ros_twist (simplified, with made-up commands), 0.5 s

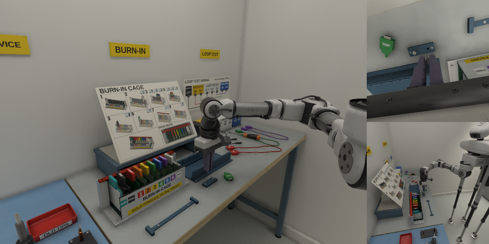R 663 -50 939, 1 0 -100, 2 100 0, 8. Base. Camera 272 482 1311, 67 -68 -29, -71 -70 1

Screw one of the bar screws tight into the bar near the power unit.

twist: {linear: {x: 0.096, y: 0.037, z: 0.148}, angular: {x: 0.00, y: 0.01, z: 0.29}}
gripper: {position: 0.000}
cmd_vel: {linear: {x: 0.000, y: 0.000}, angular: {z: 0.000}}
